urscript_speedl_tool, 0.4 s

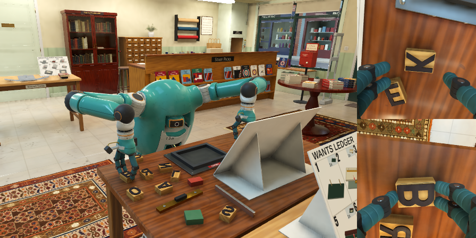R -185 502 892, 0 100 1, -70 -1 72, 45, tips 0 -32 145, 12 31 147, -12 30 147. L 318 462 1158, 0 100 -1, -68 0 73, 70, tips 0 44 146, 12 -42 147, -12 -42 147. Base. Camera 529, 1 30 95, 100 -2 0

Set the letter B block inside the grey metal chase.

speedl(in_tool([0.000, 0.000, -0.010, 0.00, 0.00, 0.00]), a=5) # right
rq_move(193) # right
set_thumb([0.000, 0.000, 0.000]) # right
set_index([0.000, 0.000, 0.000]) # right
set_middle([0.000, 0.000, 0.000]) # right
speedl(in_tool([0.003, 0.002, 0.008, 0.00, 0.00, 0.00]), a=5) # left
rq_move(121) # left
set_thumb([0.000, -0.006, -0.001]) # left
set_index([0.000, 0.008, 0.000]) # left
set_middle([0.000, 0.008, 0.000]) # left
set_base([0.000, 0.000, 0.000])
